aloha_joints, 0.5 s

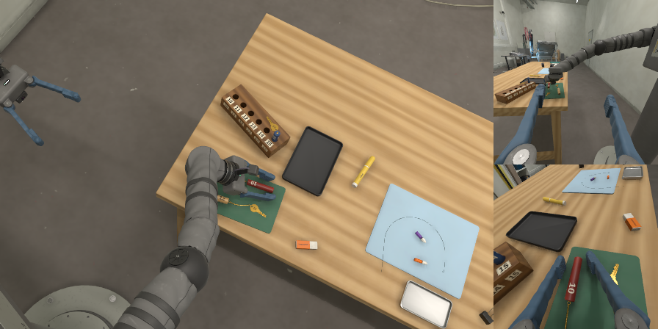R joints 78 -8 -124 39 -153 85 88, 762 -106 25, 59 -54 -60, -68 -73 0, 44. L joints -5 40 27 103 -88 108 -109, 413 335 226, 25 -96 -7, -96 -24 -11, 124. Camera 270 -279 1286, 36 19 -91, 72 -68 14
[-0.089, 0.697, 0.468, 1.790, -1.541, 1.893, -1.911, 1.00, 1.366, -0.143, -2.157, 0.678, -2.679, 1.492, 1.539, 0.35]

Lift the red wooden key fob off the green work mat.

[-0.089, 0.697, 0.468, 1.790, -1.541, 1.893, -1.911, 0.68, 1.364, -0.144, -2.157, 0.675, -2.679, 1.491, 1.539, 0.03]
